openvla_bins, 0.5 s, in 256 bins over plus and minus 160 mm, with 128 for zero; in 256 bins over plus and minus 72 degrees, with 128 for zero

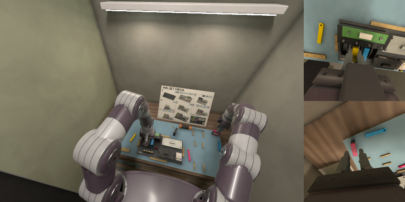R 503 210 837, 0 71 70, -43 63 -64, 30. L -28 278 796, 0 71 70, 97 17 -16, 15. Base. Camera 835, 0 -71 -70

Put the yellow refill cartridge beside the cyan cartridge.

128 128 128 128 128 128 81 128 134 134 128 128 128 0 128 128 128
